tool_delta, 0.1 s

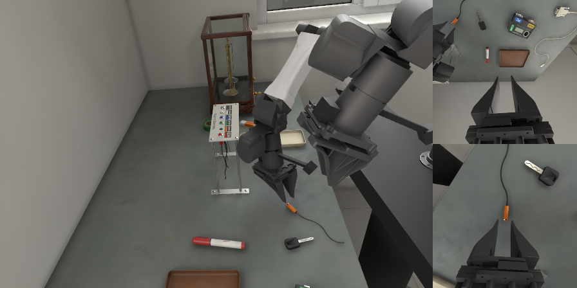R 132 628 597, 11 98 -16, -84 1 -54, 26. L 154 355 378, -50 87 -4, 9 1 -100, 25. Camera 1445, -6 58 81, 99 11 0

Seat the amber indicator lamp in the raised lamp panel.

R499501508500500500495 L500500500500500500500
